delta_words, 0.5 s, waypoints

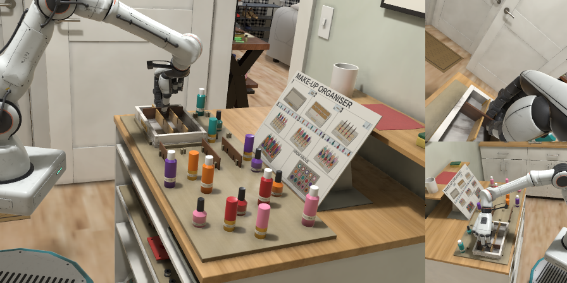R -126 595 1628, -3 100 8, -37 -9 92, 0, tips 21 56 176, 33 77 178, 9 77 178, -14 60 80, -31 60 72. Camera 668, 3 40 92, 100 -8 0

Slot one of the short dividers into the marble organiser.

R down 5 tipaway 0t501507498i499495498m499496498r500501499l501500500
